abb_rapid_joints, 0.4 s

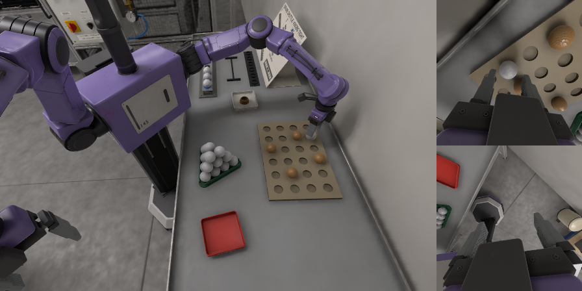R joints 166 -15 -45 96 52 -101 -13, 406 -421 1225, 0 0 -100, 0 -100 0, 94. L joints 117 49 43 71 -38 -87 32, 585 422 950, 0 0 -100, -5 -100 0, 52. Torso joints 753. Base. Camera 704 -244 1623, -44 41 -80, 74 67 -7
T_ROB_R: MoveAbsJ [165.7,-14.9,-44.6,96.1,52.2,-101.5,-13.4], vmax, fine, tool0;
T_ROB_R: g_MoveTo 94.0;
T_ROB_L: MoveAbsJ [117.5,49.2,42.7,70.5,-38.2,-87.0,32.1], vmax, fine, tool0;
T_ROB_L: g_MoveTo 51.9;
Set_torso [752.7];
Set_base [0.0,0.0,0.0];

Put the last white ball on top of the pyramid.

T_ROB_L: MoveAbsJ [114.2,48.8,42.1,70.0,-40.0,-82.4,30.1], vmax, fine, tool0;
Set_base [0.3,-0.1,0.0];
